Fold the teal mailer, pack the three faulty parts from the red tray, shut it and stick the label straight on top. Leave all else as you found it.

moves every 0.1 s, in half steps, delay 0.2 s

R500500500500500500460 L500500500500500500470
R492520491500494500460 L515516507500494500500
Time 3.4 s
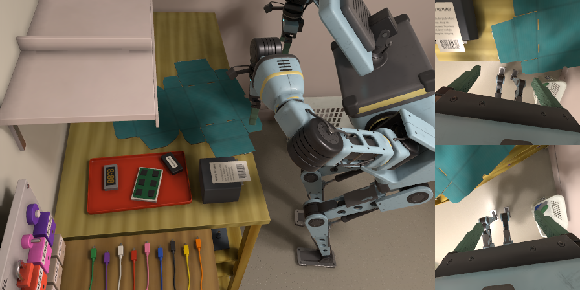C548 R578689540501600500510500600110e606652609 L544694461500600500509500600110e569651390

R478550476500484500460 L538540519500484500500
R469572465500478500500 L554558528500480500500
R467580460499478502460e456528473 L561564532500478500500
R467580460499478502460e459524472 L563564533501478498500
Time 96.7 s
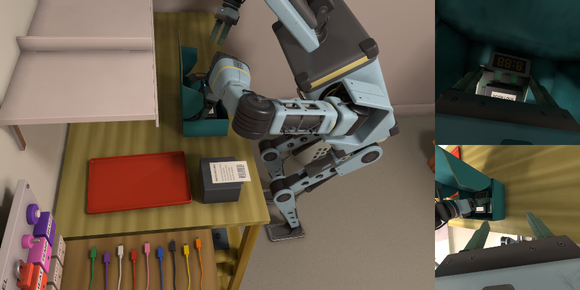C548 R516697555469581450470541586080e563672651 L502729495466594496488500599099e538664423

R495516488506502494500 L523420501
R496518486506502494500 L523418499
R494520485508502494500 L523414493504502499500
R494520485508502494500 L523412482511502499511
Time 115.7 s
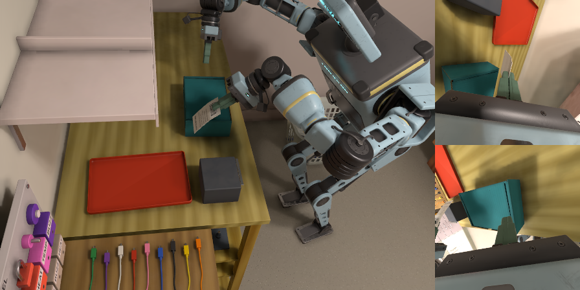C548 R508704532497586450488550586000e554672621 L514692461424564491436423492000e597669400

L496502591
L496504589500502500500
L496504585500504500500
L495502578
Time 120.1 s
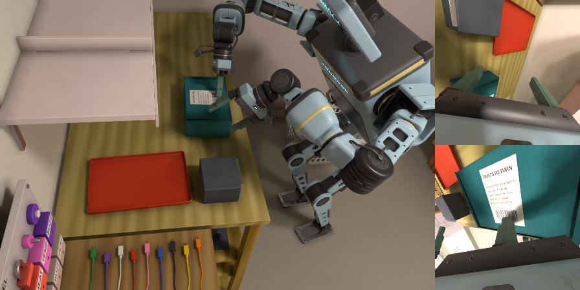C548 R521716501500587450489550586000e543672603 L519691444424564493436423494108e607670389

R500436557513502506540
R503452575511500506540e528472543
R506468586511500506540
R508474591511502506540 L500500500
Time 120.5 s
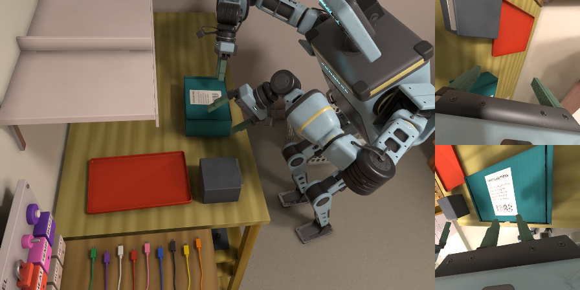C548 R520702511495590457488542590043e545666606 L518691444424564494436423494109e607670389

R508472591511502506540
R509474589513502506531
R508476587513500506500
R508478580513500506500
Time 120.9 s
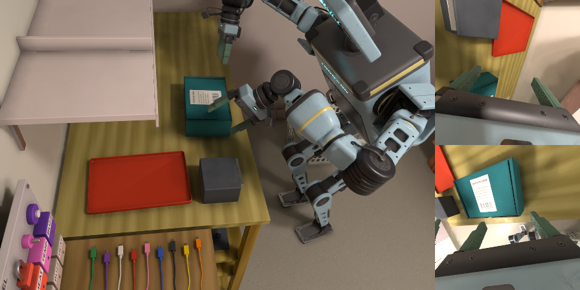C548 R522696531490593464487534593101e553664619 L518691444424564493436423494109e608670389

R506480571511502504500
R503488543
R502496513502500501500
R500500500
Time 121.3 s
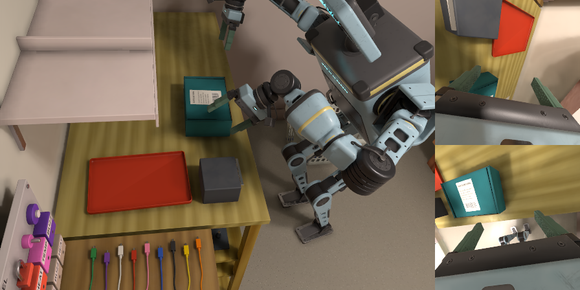C548 R523691547486595472487526596110e561665628 L518691444424564493436423494109e608670389

hold
hold
hold
hold
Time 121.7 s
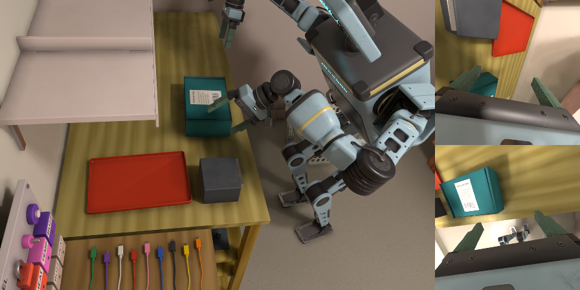C548 R524691548486595472487526596110e562666629 L518691444424564493436423494109e608670389

hold
hold
hold
hold
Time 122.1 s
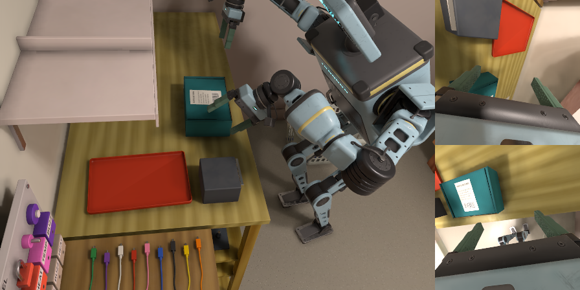C548 R524691548486595472487526596110e562665629 L518691444424564493436423494109e607670389

hold
hold
hold
hold
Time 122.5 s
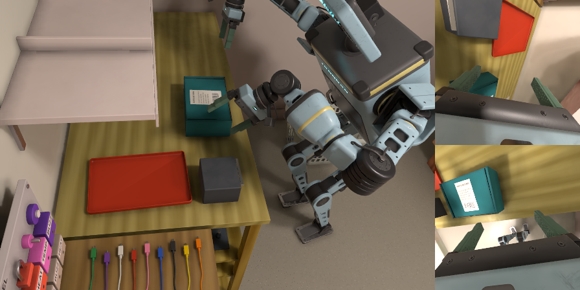C548 R524691548486595472487526596110e562665629 L518691444424564493436423494109e607670389

done
